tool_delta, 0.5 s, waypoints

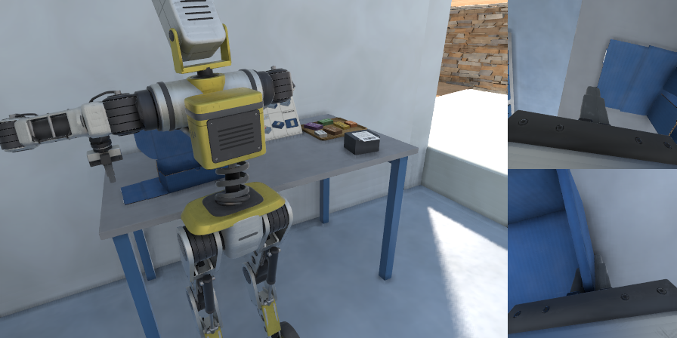R -185 556 1243, -15 94 31, 89 0 45, 9. L -578 489 1052, 0 100 0, 89 0 45, 0. Base. Camera 575, -3 42 91, 100 8 0

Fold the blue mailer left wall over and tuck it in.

R499500509501502500498 L499500539500500500501 B500500500
